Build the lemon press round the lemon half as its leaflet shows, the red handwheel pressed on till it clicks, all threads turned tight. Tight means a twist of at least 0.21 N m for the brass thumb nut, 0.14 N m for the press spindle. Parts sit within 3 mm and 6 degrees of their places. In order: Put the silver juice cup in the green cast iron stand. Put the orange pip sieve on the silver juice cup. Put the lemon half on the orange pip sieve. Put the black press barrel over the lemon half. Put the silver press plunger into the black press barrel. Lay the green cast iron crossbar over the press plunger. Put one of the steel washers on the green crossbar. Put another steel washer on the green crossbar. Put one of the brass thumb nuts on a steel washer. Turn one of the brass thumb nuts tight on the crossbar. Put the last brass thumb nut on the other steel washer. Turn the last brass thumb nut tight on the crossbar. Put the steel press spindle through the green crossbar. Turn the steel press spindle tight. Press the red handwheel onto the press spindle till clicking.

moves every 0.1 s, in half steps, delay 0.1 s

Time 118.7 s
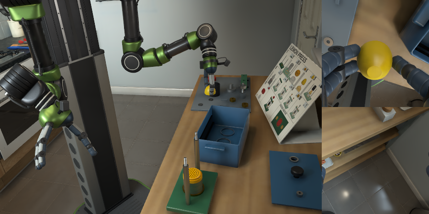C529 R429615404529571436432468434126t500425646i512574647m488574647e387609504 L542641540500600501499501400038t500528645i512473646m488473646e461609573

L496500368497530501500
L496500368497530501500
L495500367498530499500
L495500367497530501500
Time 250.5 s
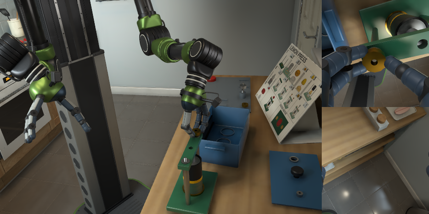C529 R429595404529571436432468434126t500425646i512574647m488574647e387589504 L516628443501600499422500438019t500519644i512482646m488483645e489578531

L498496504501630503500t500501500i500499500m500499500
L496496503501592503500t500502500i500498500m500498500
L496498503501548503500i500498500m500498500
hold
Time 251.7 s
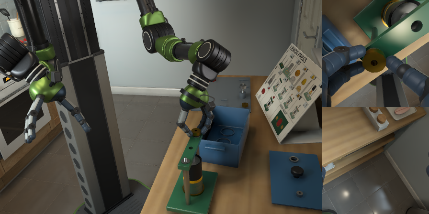C529 R429595404529571436432468434126t500425646i512574647m488574647e387589504 L516627443500600500422500438024t500521644i512480645m488480645e490577530

L499498502498370499500t500502501i500498501m500498501
L502498501498370499500t500498500i500501500m500500501
L502498501498384499500t500492498i500505499m500505499
L500498500498458499500t500482493i500513496m500513496
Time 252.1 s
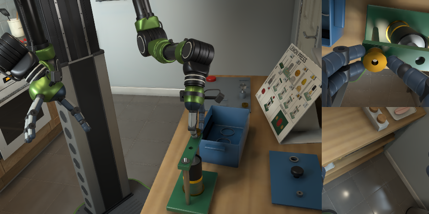C529 R429595404529571436432468434126t500425646i512574647m488574647e387589504 L516627443500600501480501402025t500522645i512479646m488479646e485581537

L497498501498544499500t500475488i500520493m500520492
L498498504498604499500t500479490i500517493m500517493
L498498504497626501500t500483493i500513495m500513495
L498498504497632501500t500481493i500515495m500515495
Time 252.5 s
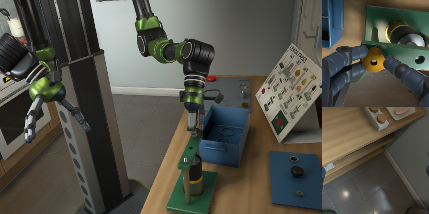C529 R429595404529571436432468434126t500425646i512574647m488574647e387589504 L516628442501600500459501409018t500518643i512483645m488483645e485581537

L498496504499632502500t500481492
L498496504499632502500t500483494i500512496m500513496
L498498504501618503500t500489496i500509497m500509497
L498498504501546503500t500496499i500503499m500503499
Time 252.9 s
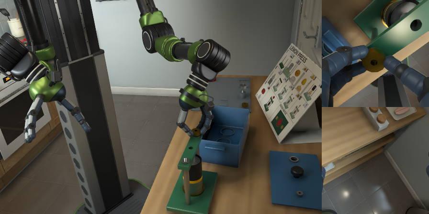C529 R429595404529571436432468434126t500425646i512574647m488574647e387589504 L516628443501600499406501465018t500518644i512483645m488483645e491575528

L499498502501460503500t500501500i500499500m500499500
L499498502499398502500t500502500i500498500m500498500
L501498503499376502500
L501498503500370500500
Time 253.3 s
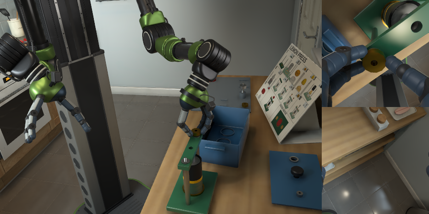C529 R429595404529571436432468434126t500425646i512574647m488574647e387589504 L516627443500600500416500446023t500521644i512481645m488480646e491575528

L499498502498370499500t500502501i500498501m500499501
L502498501498370499500t500502501
L500498500496386498500t500496500i500503500m500503500
L499498502498458499500t500485495i500511496m500512496
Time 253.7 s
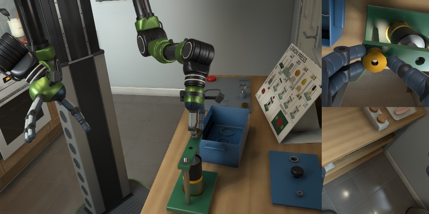C529 R429595404529571436432468434126t500425646i512574647m488574647e387589504 L517627443500600500488500401026t500523645i512480646m488480646e483582538

L496500503498542499500t500475489i500519493m500519493
L496500503500604500500t500475488i500520492m500520492
L496498503500626500500t500477489i500519493m500518493
L498496504499632502500t500479491m500517494
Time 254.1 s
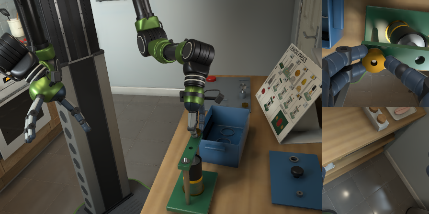C529 R429595404529571436432468434126t500425646i512574647m488574647e387589504 L516628442501600500459501409019t500519644i512482645m488483645e485581537

L497496505499632502500t500482493i500515495m500515495
L497496505499632502500t500486495i500512496m500511496
L497498505499616502500t500490497i500508498m500507498
L498498504501542503500t500496499i500503499m500503499
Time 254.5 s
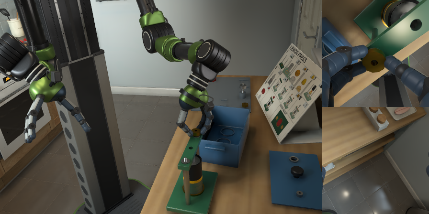C529 R429595404529571436432468434126t500425646i512574647m488574647e387589504 L516628443501600499403501474020t500519644i512482646m488483646e493573525

L499498502501458503500t500500499i500499500m500499500
L499498502499396502500t500502500i500498500m500498500
L501498503499374502500
L501498503498370499500
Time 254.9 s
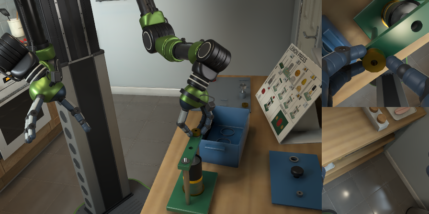C529 R429595404529571436432468434126t500425646i512574647m488574647e387589504 L516628443500600500422500438025t500522644i512480646m488480646e490577530

L502498501498370499500t500502501
L500498500498370499500t500501502i500498501m500498501
L500498500498384499500t500503502i500502501m500501501
L500498500498458499500t500494498i500504499m500504499
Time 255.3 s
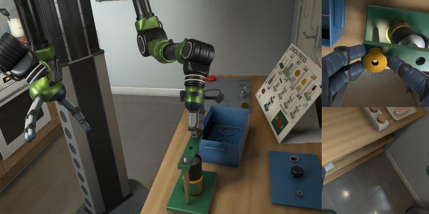C529 R429595404529571436432468434126t500425646i512574647m488574647e387589504 L516627443500600501480501402027t500524646i512479646m488480646e485581537

L497498501498542499500t500483493i500514495m500514495
L498498504498604499500t500474488i500520492m500521492
L498498504498626499500t500480492i500515495m500516494
L496496503499632502500
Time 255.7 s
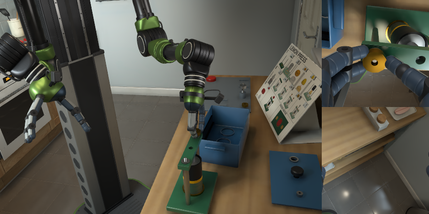C529 R429595404529571436432468434126t500425646i512574647m488574647e387589504 L516628443501600500450500414019t500520644i512484645m488483646e486580535

L496496503499632502500t500486495i500510497m500511496
L496496503499632502500t500495499i500503499m500504499
L497496505499622502500t500501500i500499500m500499500
L495496504501586503500t500502500i500498500m500498500
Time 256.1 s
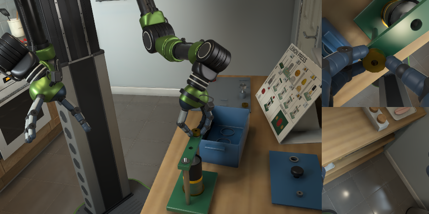C529 R429595404529571436432468434126t500425646i512574647m488574647e387589504 L516628443501600499406500467021t500520644i512483646m488482646e491575527

hold
hold
L499498502500502500500
Lt500499500i500502499
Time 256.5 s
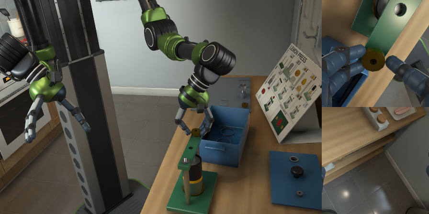C529 R429595404529571436432468434126t500425646i512574647m488574647e387589504 L516627443499600500400499494025t500522644i512479646m488479646e494571522

hold
L499498502500492500500
L501500503500456500500i500503499
L501500503500412500500
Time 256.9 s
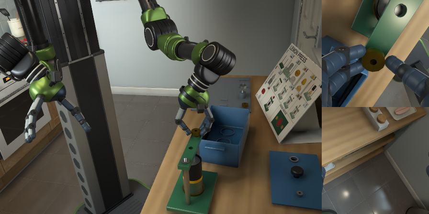C529 R429595404529571436432468434126t500425646i512574647m488574647e387589504 L516627443500600500400499491024t500521644i512480646m488479646e494571521

L501500503500382500500i500503499
L499498502500370500500i500502499m500501499
L499498502498368499500
L499498502498366499500t500502502i500498501m500499501
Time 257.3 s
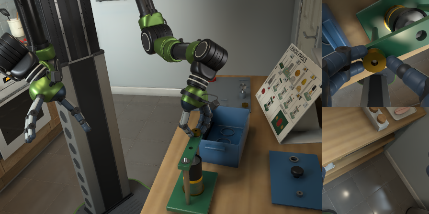C529 R429595404529571436432468434126t500425646i512574647m488574647e387589504 L516628443500600501436501423023t500521644i512482645m488480645e488579533

L499498502498366499500i500497501m500498501
L500498500496382498500t500502501m500502501
L500498500496458498500t500490496i500506498m500507498
L499498502498544499500t500478491i500516495m500516495
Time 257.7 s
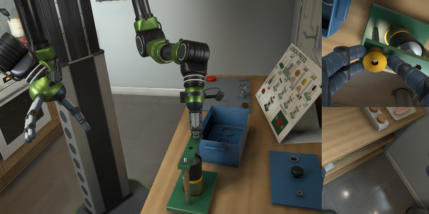C529 R429595404529571436432468434126t500425646i512574647m488574647e387589504 L516628443500600500496500400027t500523646i512479646m488480646e483582538

L499498502498604499500t500472486i500521492m500520491
L499498502498628499500t500478491i500516495m500516494
L498498504497634501500t500478490i500517494m500517493
L498496504499634502500t500482493i500514495m500514495
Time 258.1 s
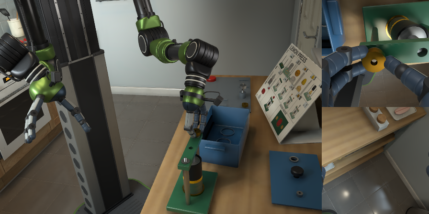C529 R429595404529571436432468434126t500425646i512574647m488574647e387589504 L516628443501600500443500418018t500518644i512483645m488483645e486580535

L498496504499634502500t500486496i500511497m500510497
L499496502499620502500t500491497i500507498m500507498
L499498502499544502500t500497499i500503499m500502499
L500498500499458502500t500500499i500499500m500500499
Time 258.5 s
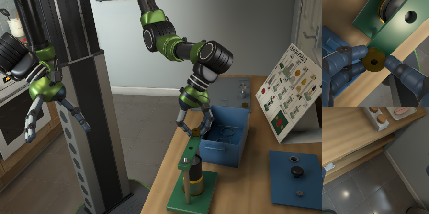C529 R429595404529571436432468434126t500425646i512574647m488574647e387589504 L516628443500600499402500479020t500519644i512482646m488482646e493573525

L500498500500396500500t500502500i500498500m500499500
L499498502500374500500m500499500
L499498502499370502500
L501498503497368501500t500498500i500501500m500502500
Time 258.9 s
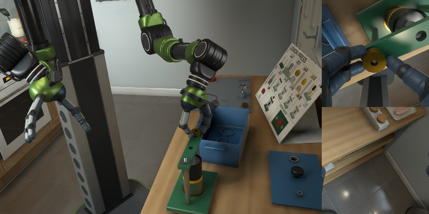C529 R429595404529571436432468434126t500425646i512574647m488574647e387589504 L516628443500600500437500423025t500522644i512480646m488480646e488579533

L502498501498368499500t500497499
L500498500498382499500t500502501i500501501m500499501
L499498502498458499500t500492498i500506499m500506499
L496498503498544499500t500482493i500514495m500515495
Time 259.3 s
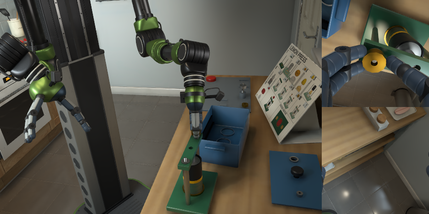C529 R429595404529571436432468434126t500425646i512574647m488574647e387589504 L516628442500600500496500400024t500522645i512480646m488480647e483582538

L498500504498604499500t500478490i500517493m500518493
L496498503498626499500t500482492i500515494m500513495
L498498504499632502500t500481492i500516494m500514495
L498498504499634502500t500485495i500513496m500511496
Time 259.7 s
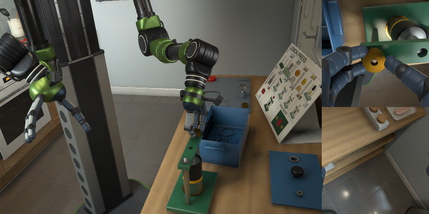C529 R429595404529571436432468434126t500425646i512574647m488574647e387589504 L516628443501600500443500418019t500519644i512482646m488483646e486580535

L498498504499634502500t500495499i500504499m500504499
L498498504499620502500t500501500i500499500m500499500
L498498504501544503500t500502500i500498500m500498500
L499498502502458501500i500498500m500498500
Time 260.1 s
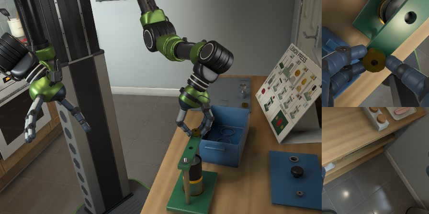C529 R429595404529571436432468434126t500425646i512574647m488574647e387589504 L516628443500600499402500480022t500521644i512481646m488482646e493573525

L499498502502394501500
L499498502500372500500
L498498504497368501500
L499498502498368499500t500503501i500499500m500499500
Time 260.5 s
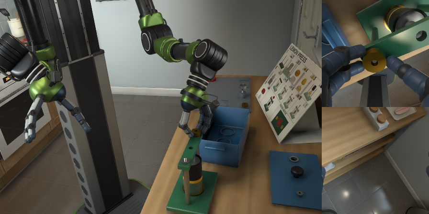C529 R429595404529571436432468434126t500425646i512574647m488574647e387589504 L516628443500600500429500429025t500522644i512479646m488480646e490577530

L502498501498368499500t500501501
L501498498498382499500t500502501i500502500m500502500
L500498500498458499500t500494499i500505499m500505499
L499498502498544499500t500484494i500512496m500513496
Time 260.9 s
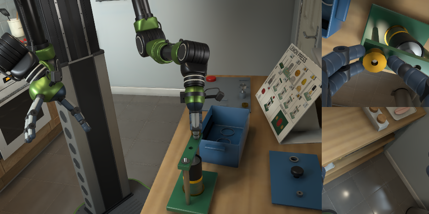C529 R429595404529571436432468434126t500425646i512574647m488574647e387589504 L516628443500600500497500400027t500524645i512480646m488480646e483582538

L498498504498606499500t500475489i500519493m500520493
L499498502498628499500m500518493
L499498502497634501500t500481492i500515495m500516494
L499496502499634502500t500486495i500511496m500512496
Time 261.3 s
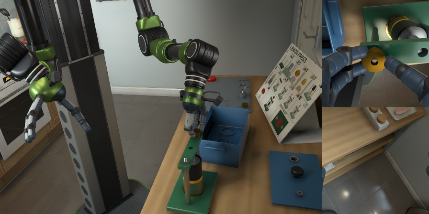C529 R429595404529571436432468434126t500425646i512574647m488574647e387589504 L516628443501600500443501418018t500519643i512483645m488483645e486580535

L498496504499634502500t500495499i500504499m500504499
L498496504499628502500t500501500i500499500m500499500
L496496503499590502500t500502500i500498500m500498500
L497496501501546503500i500498500m500498500
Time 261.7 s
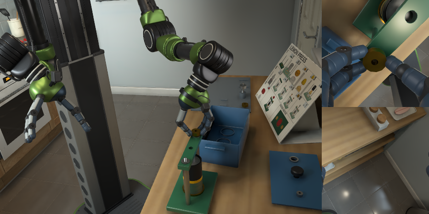C529 R429595404529571436432468434126t500425646i512574647m488574647e387589504 L516628443501600499402500482022t500521644i512481646m488482646e493573525

hold
hold
hold
hold
Lt500499500m500502499
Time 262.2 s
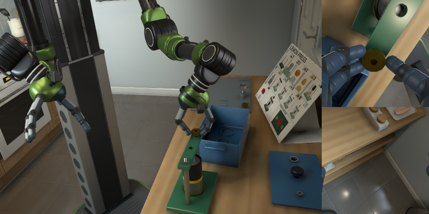C529 R429595404529571436432468434126t500425646i512574647m488574647e387589504 L516628443500600500400500494025t500521644i512480646m488479646e494571521

L499500502500480500500
L499500502500440500500m500503499
L499500502500404500500
L499498502498384499500m500503499
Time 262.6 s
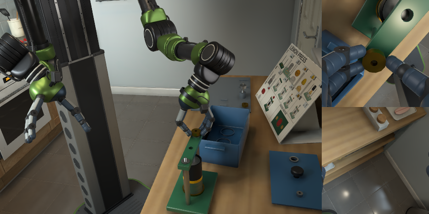C529 R429595404529571436432468434126t500425646i512574647m488574647e387589504 L516628443500600500406500465024t500521644i512480646m488480646e492574526

L501498503498380499500m500503499
L501498503498378499500t500499499
L502498501498378499500t500502501i500498501m500498501
L500498500498378499500t500502502
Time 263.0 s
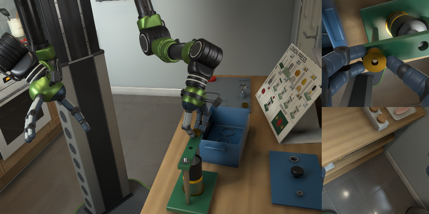C529 R429595404529571436432468434126t500425646i512574647m488574647e387589504 L516628443500600500446501416024t500521644i512480646m488481645e488579533

L500498500497424501500t500499500i500502500m500501500
L497498501497502501500t500486495i500512496m500511496
L498500504498574499500t500475489i500520493m500520493
L498500504498610499500t500474488i500521492m500521492
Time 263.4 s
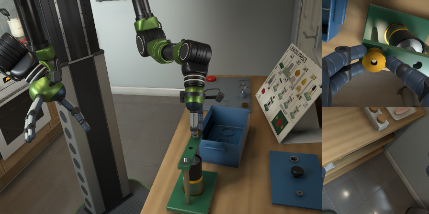C529 R429595404529571436432468434126t500425646i512574647m488574647e387589504 L516628443500600500468500405020t500519644i512481646m488483645e485581537

L498498504500620500500t500478490i500520493m500517494
L498498504500622500500i500519493
L498498504499624502500t500482493i500515495m500513496
L498498504499624502500t500487495i500512496m500509497
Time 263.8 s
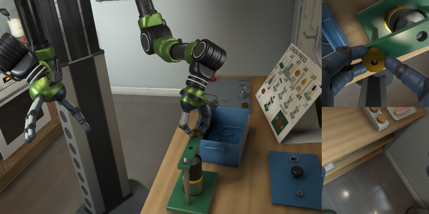C529 R429595404529571436432468434126t500425646i512574647m488574647e387589504 L516628443501600500418501443018t500519643i512482646m488484645e489578531

L499496502501580503500t500493498i500506498m500504499
L500498500501500503500t500500499i500501500m500499500
L501498498499430502500t500502500i500499500m500498500
L501498498500392500500t500502500i500499500m500497500
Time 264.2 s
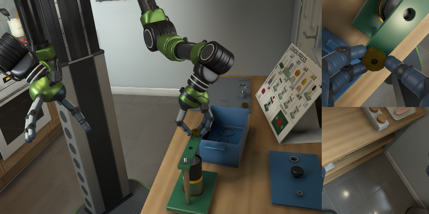C529 R429595404529571436432468434126t500425646i512574647m488574647e387589504 L516628443500600500404500472021t500520644i512481646m488484645e493573524

L500498500500382500500
L499498502500378500500
L499498502498378499500t500501501i500501500m500501500
L499498502498378499500t500497500i500504499m500504500
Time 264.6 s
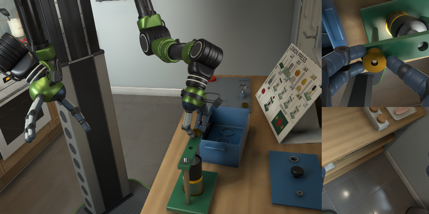C529 R429595404529571436432468434126t500425646i512574647m488574647e387589504 L516628443500600501446501416025t500522644i512480646m488480646e488579533

L499498502496424498500t500489497i500510497m500510498
L499498502498502499500t500479492i500517494m500517494
L499500502498574499500t500476489i500520492m500520492
L499498502500610500500t500478490i500519493m500518493
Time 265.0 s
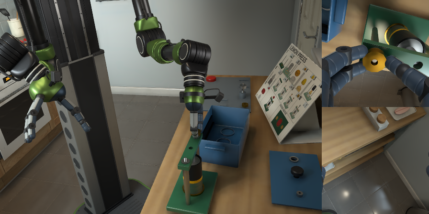C529 R429595404529571436432468434126t500425646i512574647m488574647e387589504 L516628443500600500476500403020t500520644i512482646m488483646e484582538

L499498502497620501500i500520493
L499498502497624501500t500481492i500519493m500514495
L502498501499624502500t500490497i500510497m500507498
L502498501499626502500t500499500i500501500m500499500
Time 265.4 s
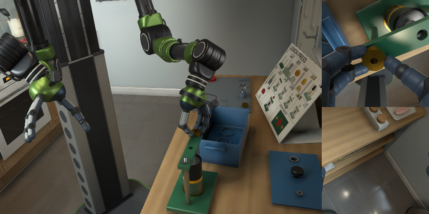C529 R429595404529571436432468434126t500425646i512574647m488574647e387589504 L516628443501600499418500442018t500519643i512481646m488486645e489578531

L501496498499604502500t500501500i500500499m500497501
L501496494499564502500t500503500i500499499m500494501
Li500501499
Lt500501500
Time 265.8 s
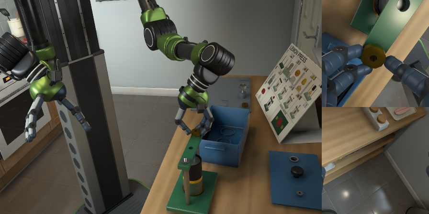C529 R429594405529571436432468434126t500425646i512574647m488574647e387589504 L515628444499600500400499492020t500520644i512477646m488490644e494571522

Lt500499500m500491502
Li500504499m500489502
L503494490498476499500i500505499m500488502
L504494488498432499500i500506499m500487503
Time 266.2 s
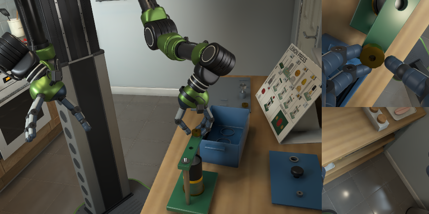C529 R429594405529571436432468434126t500425646i512574647m488574647e387589504 L515628444499600500400499490021t500520643i512476646m488487644e494571522

L504494488498394499500i500507499m500487503
L503494490498372499500m500488503
L503496495498366499500i500506499m500491502
L499498502498364499500i500504499m500501500
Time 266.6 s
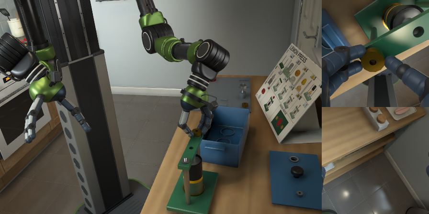C529 R429595404529571436432468434126t500425646i512574647m488574647e387589504 L516628442500600500423500436025t500520644i512480646m488476646e491576529

L497498505498364499500m500506499
L496498507498364499500i500501499m500507499
L495498504498388499500t500504502i500499500m500505500
L497498501496432498500i500499501m500504501
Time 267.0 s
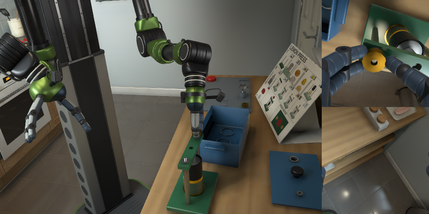C529 R429595404529571436432468434126t500425646i512574647m488574647e387589504 L517628443500600501495501400023t500521644i512482646m488480646e484582538

Li500498501m500504500
Lt500496499i500503499m500503499
Lt500484494i500512496m500511496
L499498502t500474488i500520492m500518492
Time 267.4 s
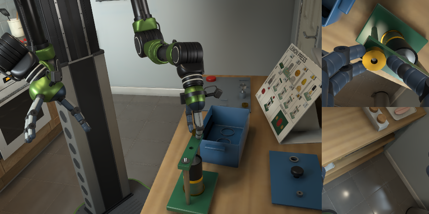C529 R429595404529571436432468434126t500425646i512574647m488574647e387589504 L517628442500600499515499401023t500522645i512480646m488482646e481583540

Lt500475488i500522491m500520491
Li500523491m500521491
L498496504500520500500
L498496504500558500500
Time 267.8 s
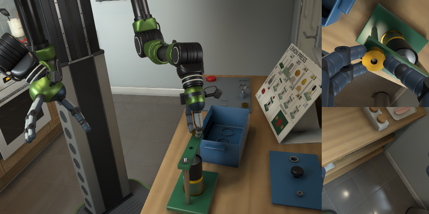C529 R429595404529571436432468434126t500425646i512574647m488574647e387589504 L516628442501600500512500401018t500518643i512481646m488485645e481583540

L499496502500570500500m500519492
L499496502498552499500
hold
hold
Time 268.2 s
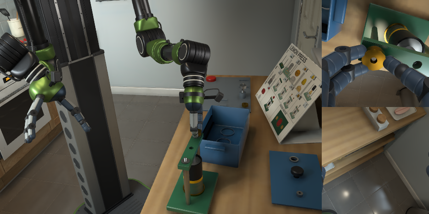C529 R429595404529571436432468434126t500425646i512574647m488574647e387589504 L516628442501600499481500402018t500518643i512481646m488486645e483582538

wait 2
Lt500488495i500513496m500509497
Lt500501500i500501500m500501500
Lt500502500i500499500m500499500
L502498501t500502500i500498500m500497500
Lt500503500i500497500m500496500
